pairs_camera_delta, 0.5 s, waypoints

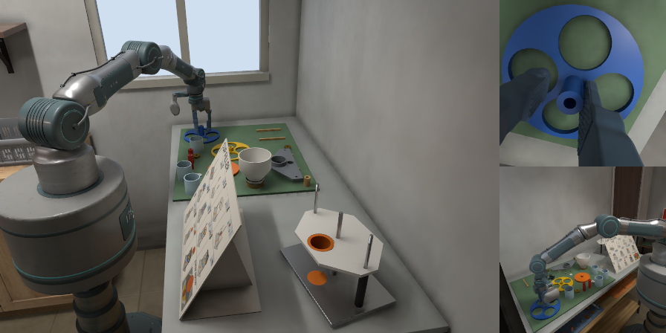R -236 -170 1720, 1 87 49, -99 8 -12, 36. Base. Camera 733, -1 -87 -49

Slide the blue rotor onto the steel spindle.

position x=+0 y=+0 z=+0 rotation rx=+0.2 ry=+0.1 rz=-0.1 grip=-36 | base forward=+0 left=+0 turn_left=+0.0
